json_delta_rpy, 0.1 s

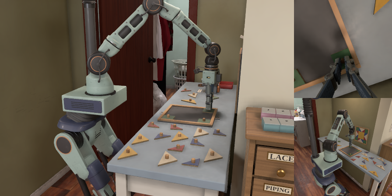R 529 201 38, -1 0 -100, 14 99 0, 12. Base. Camera 668 -1214 461, -30 92 -27, 95 31 0

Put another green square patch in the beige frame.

{"arm": {"grip": 0.20}}
